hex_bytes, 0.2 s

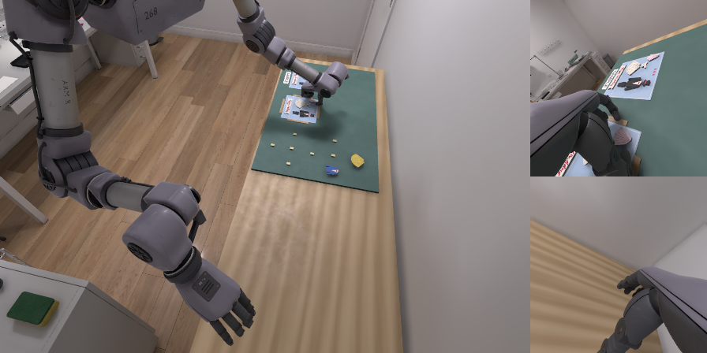R -63 614 161, 0 100 0, 84 0 -53, 96, tips 15 -12 123, 26 105 124, 5 106 125, -16 106 122, -40 102 103. L 234 819 1071, 0 100 1, 61 1 -79, 31, tips 15 -15 114, 24 -78 114, 5 -43 73, -11 -40 64, -27 -38 59. Base. Camera 1654, 2 79 61, 100 -3 0

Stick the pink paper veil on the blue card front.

8008008008008008000008008008008008008008008008008008008008008008008008008008008008008AC80181F8147FD7CB82380080080080280580E800800800800800800
